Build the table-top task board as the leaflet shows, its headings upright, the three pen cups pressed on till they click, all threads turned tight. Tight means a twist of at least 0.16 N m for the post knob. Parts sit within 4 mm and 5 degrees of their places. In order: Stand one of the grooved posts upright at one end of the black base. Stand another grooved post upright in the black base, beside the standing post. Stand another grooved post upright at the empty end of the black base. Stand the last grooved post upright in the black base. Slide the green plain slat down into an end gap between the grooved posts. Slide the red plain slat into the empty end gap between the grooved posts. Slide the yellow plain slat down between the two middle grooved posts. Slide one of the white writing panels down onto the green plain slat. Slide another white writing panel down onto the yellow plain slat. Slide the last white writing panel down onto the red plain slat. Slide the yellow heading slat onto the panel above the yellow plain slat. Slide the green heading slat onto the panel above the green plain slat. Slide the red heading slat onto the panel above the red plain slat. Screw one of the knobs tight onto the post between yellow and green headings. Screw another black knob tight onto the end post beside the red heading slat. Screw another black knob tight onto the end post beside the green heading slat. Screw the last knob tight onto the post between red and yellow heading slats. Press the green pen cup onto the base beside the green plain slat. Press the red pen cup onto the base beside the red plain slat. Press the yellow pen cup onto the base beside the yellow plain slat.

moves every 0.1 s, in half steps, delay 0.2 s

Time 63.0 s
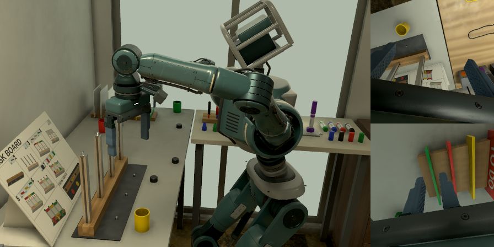C522 R461675739500600501400500507024e530612707 L468605468500600500444500417110e541566466

R502540514
R501536504
R500522500
hold
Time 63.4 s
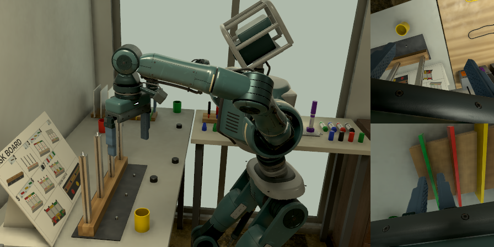C522 R462684744500600501400500507016e525612706 L468605469500600500444500417110e541566466

hold
R500498500500500500484
hold
hold
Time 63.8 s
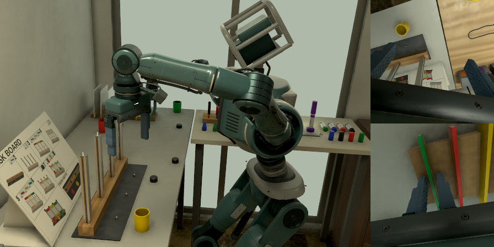C522 R461686744500600501400500507016e524612706 L468605469500600500444500417110e541566466

hold
hold
hold
R512500498
R524498498
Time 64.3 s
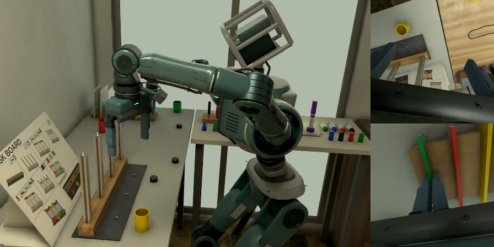C522 R461686744500600501400500507004e524612706 L468605469500600500444500417110e541566466

R538500499
R546502498
R548502498
R548502498
